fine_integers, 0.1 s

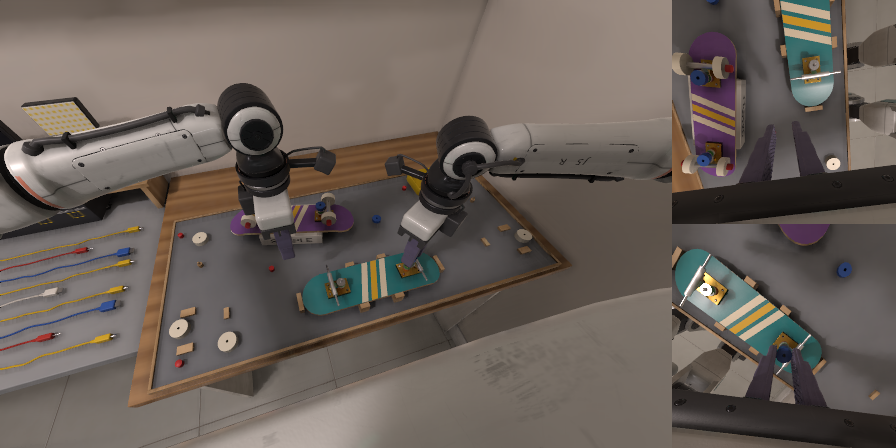R 350 -248 908, 0 0 -100, 50 -87 0, 23. L 420 0 946, 0 0 -100, -100 0 0, 26. Base. Camera 142 -21 1347, 59 -17 -79, -28 -96 0
35037,-24793,90765,-30311,-8121,-45,2314,41989,12,94573,-22216,22195,23,2595,0,0,0

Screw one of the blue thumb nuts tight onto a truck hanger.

34997,-24892,90069,-30316,-8112,-38,1395,42002,42,94563,-22216,22190,17,2594,-21,1,0
